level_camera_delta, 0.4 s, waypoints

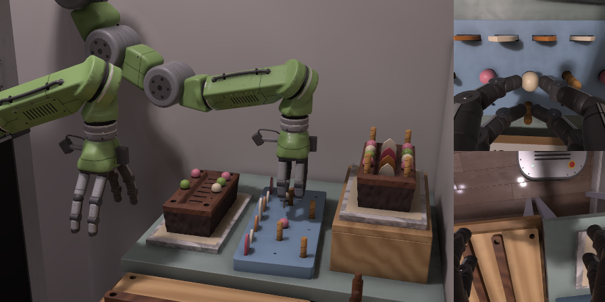R -230 471 1030, 0 100 0, 36 0 93, 126, tips 18 -74 147, 18 74 147, -18 74 147, -18 -74 147. L 145 508 1207, 1 100 0, 24 0 97, 17, tips 18 17 146, 18 -16 146, -18 -10 144, -18 10 144. Base. Camera 587, 0 32 95, 100 0 0

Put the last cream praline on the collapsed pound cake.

R499500500500500500500 L414446533502524501485t500494499i500508497m500501500r500499500 B500500500
